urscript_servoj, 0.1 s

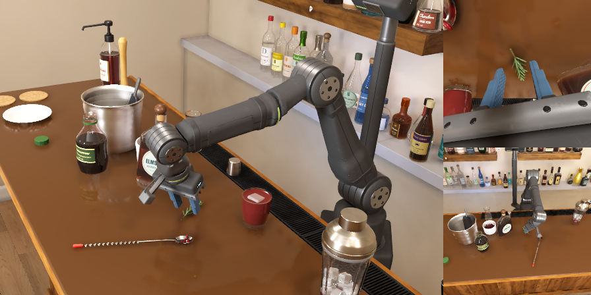R joints 47 37 61 -13 102 -32, 360 -431 33, -39 10 -91, -25 -97 0, 41. Camera 1434 -117 747, -88 -19 -44, -23 97 4
servoj([0.8144, 0.6534, 1.0566, -0.2242, 1.7879, -0.5665])
rq_move(159)

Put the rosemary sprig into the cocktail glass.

servoj([0.8200, 0.6507, 1.0925, -0.2218, 1.7565, -0.5563])
rq_move(166)
